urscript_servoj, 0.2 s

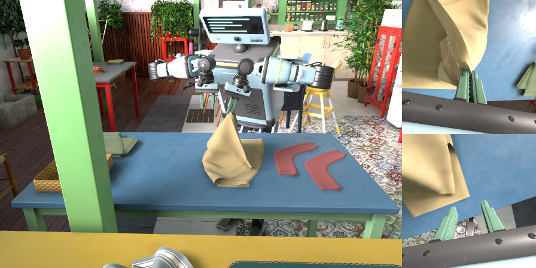R joints 118 24 -78 119 97 -100 76, 378 -55 204, 1 1 -100, 34 -94 -1, 44. L joints 128 43 -87 115 -84 79 -74, 475 119 230, 17 -26 -95, 51 -80 31, 3. Torso joints 406. Base. Camera 1651 697 663, -78 -49 -38, -52 85 -2
servoj([2.0673, 0.4160, -1.3605, 2.0805, 1.6974, -1.7429, 1.3270]) # right
rq_move(153) # right
servoj([2.2283, 0.7459, -1.5136, 2.0118, -1.4591, 1.3774, -1.2902]) # left
rq_move(247) # left
set_torso([0.406])
set_base([0.000, 0.000, 0.0000])

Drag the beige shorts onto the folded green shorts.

servoj([2.0668, 0.4174, -1.3603, 2.0812, 1.6973, -1.7427, 1.3262]) # right
servoj([2.2385, 0.7219, -1.5145, 1.9856, -1.4383, 1.4059, -1.3017]) # left
rq_move(255) # left
